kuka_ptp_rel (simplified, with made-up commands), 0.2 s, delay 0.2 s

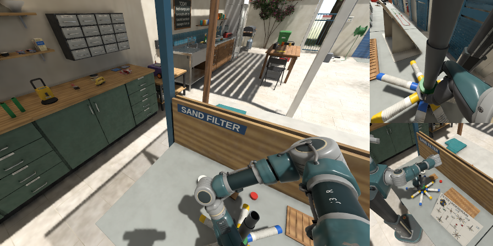R joints 79 41 -124 111 96 -91 -100, 275 -230 121, 0 -48 -88, -100 -2 1, 50, tips 14 12 125, 24 77 126, 6 77 126, -10 40 66, -22 39 59. Torso joints 893. Base. Camera 139 -16 768, 79 -11 -61, -14 -99 0

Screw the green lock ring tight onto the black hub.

PTP_REL {A1 -1.31, A2 7.33, A3 2.54, A4 -3.12, A5 8.68, A6 6.69, A7 6.34}
GRIP(33.1)
SET_thumb({thumb_x 0.2, thumb_y -0.9, thumb_z -0.1})
SET_index({index_x 0.2, index_y -1.2, index_z -0.3})
SET_middle({middle_x 0.0, middle_y -1.3, middle_z -0.3})
SET_ring({ring_x 0.0, ring_y -0.1, ring_z -2.2})
SET_little({little_x 0.5, little_y 0.1, little_z -1.2})
